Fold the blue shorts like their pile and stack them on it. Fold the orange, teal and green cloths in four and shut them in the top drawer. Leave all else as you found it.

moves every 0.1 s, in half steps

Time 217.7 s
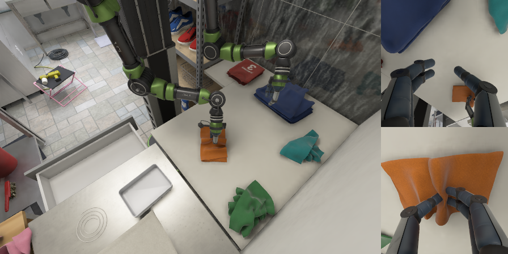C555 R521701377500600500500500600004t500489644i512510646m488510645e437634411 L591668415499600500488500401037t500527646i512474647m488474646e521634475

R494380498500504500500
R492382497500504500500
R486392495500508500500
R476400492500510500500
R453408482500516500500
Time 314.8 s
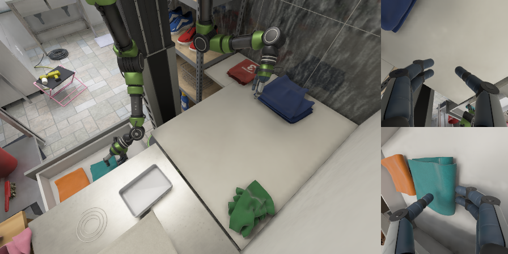C555 R385728354454583469569555547043t500470646i512529647m488529647e423625435 L570655414495600496480495402040t500529645i512472647m488472647e510627481

R519494515500512497500
R527492521502514494500
R532492527503516492500
R534490528505516494500
R532488527505516494500
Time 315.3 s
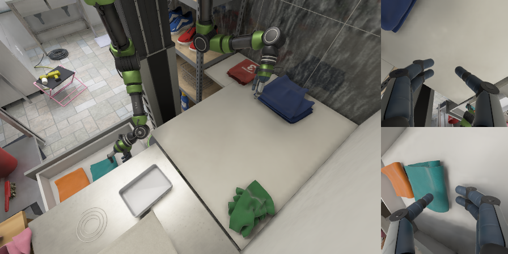C555 R391726358454585475575552541043t500470646i512529647m488529647e419624436 L570655414495600496480495402040t500529645i512472647m488472647e510627481

R524486521505516491500
R517482513505520486500
R511476509506522482500
R509468505507524478500
R506460505508524476500
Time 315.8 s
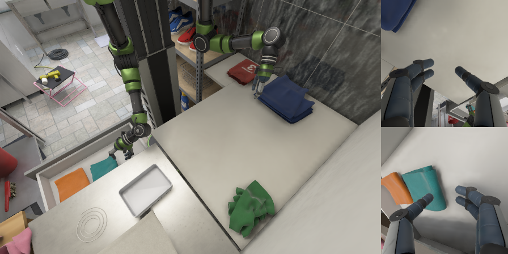C555 R394722361461591484585542531043t500470646i512529647m488529647e417624439 L570655414495600496480495402040t500529645i512472647m488472647e510627481

R505452504508524476500
R503446502508524476500
R502442501507526475500
R501440498507524475500
R501436496507524475500
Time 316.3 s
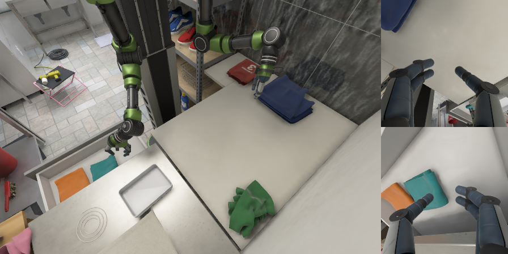C555 R395712361475597495595526518043t500470646i512529647m488529647e420622443 L570655414495600496480495402040t500529645i512472647m488472647e510627481

R501428488504522475500
R502420484503522477500
R503412480501520476500
R504408475501520476500
R504414475501516478500
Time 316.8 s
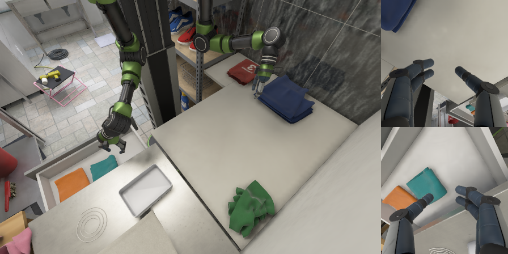C555 R397696357491600499599509504043t500470646i512529647m488529647e424622443 L570655414495600496480495402040t500529645i512472647m488472647e510627481

R503428480502512484500
R503454487503508490500
hold
R498490499500502497500
hold
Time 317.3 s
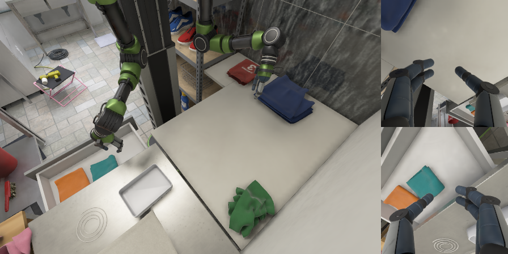C555 R397688355497600500600503500043t500470646i512529647m488529647e426623440 L570655414495600496480495402040t500529645i512472647m488472647e510627481

R499498502
hold
R500498500t500501500 Lt500496500i500504500m500504500
R505482494497502498500t500504499i500497499m500497499 L499498492t500494499i500505499m500505499
R511460486492502494500t500501500i500499500m500499500 L499496479500498500500t500497500i500503500m500503500
R525434471485504486500 L501494460502496501500t500493498i500506499m500506498
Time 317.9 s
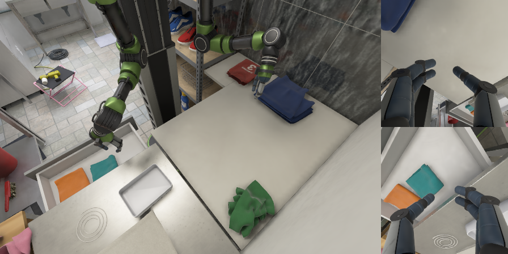C555 R398685354498600498600502499039t500472645i512528646m488528646e426623440 L570655412494600496480495402032t500525645i512475646m488476647e511627481

R539414459480506480500 L503492444502494501500t500486496i500511498m500511497
R551406451476508476500 L504490430504494501500t500501500i500500501m500499500
R560408442475508473500 L504490422504492501500t500505502i500497501m500496501
R570416438474508472500 L501490417504492501500m500494502
R578424434473508469500 L500490414503492500500
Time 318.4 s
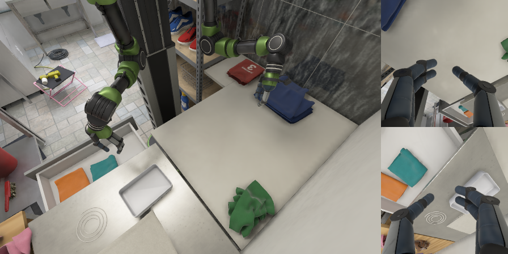C555 R410668343514597481599485495040t500471646i512528647m488528647e424624438 L571654398494600499485498401030t500524645i512477647m488477646e518627474

R587434436474508468500 L499490416503492500500
R593442438476506466500 L499492419501492498500
R602452443477506467500 L498492420500492500500
R608458445479506469500 L499494423501494498500
R613464448484506472500 L497494425501494498500
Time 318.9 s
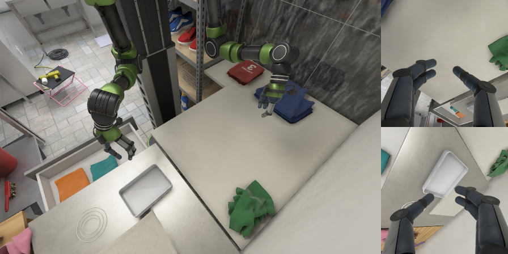C555 R430657330532588465593464494040t500471646i512528647m488528647e422625432 L571653382494600501490500401031t500525646i512476647m488476647e524624464

R615466449488506473500 L498494428501494498500
R616470451490504474500 L498496428501494498500
R616474451491504475500 L498496428501494498500
R617480449496504476500 L496496426
R619484448499506479500 L496498426501494498500
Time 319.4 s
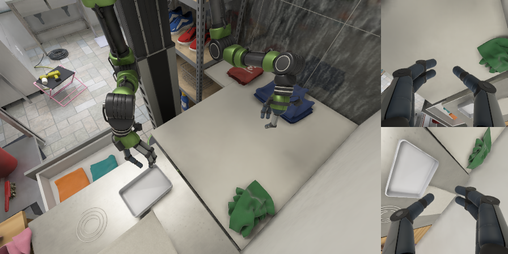C555 R453652320544580459586449493040t500471646i512528647m488528647e421627421 L571652367495600502493502400031t500525646i512476647m488476647e529621454

R618488445502506481500 L495498425
R617490443505504481500 L495498425500494497500
R617492443508504483500 L495498425
R617494443509504485500 L495498425500496497500
R618494442509504485500 L493498424500496497500
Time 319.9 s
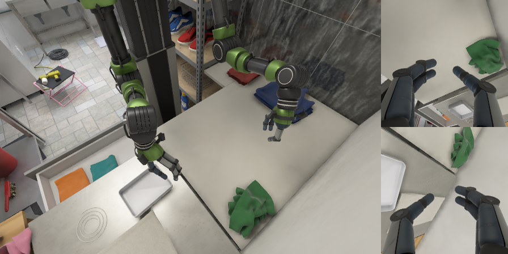C555 R477651308552576460579440488040t500471646i512528647m488528647e427627404 L570652352496600502497502400031t500525646i512476647m488476647e532616443

R616494441511504486500 L493498424498496496500
R616494441513504487500 L493498424498496496500
R616494441515506487500 L493498424497496498500
R618494442517506488500 L492498425497496498500
R616494441517504488500 L492500425
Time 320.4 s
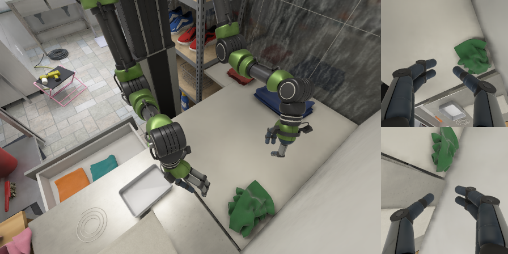C555 R500650296557575466573435479040t500471646i512528647m488528647e438622386 L569652336498600502499502400031t500525646i512476647m488476647e534609432

R616494441517504491500 L489500426497498498500
R614496444517504491500 L491500427498498496500
R599496453515504491500 L490500437498498496500
R576496463510504493500 L492500451
R549496479 L495498471
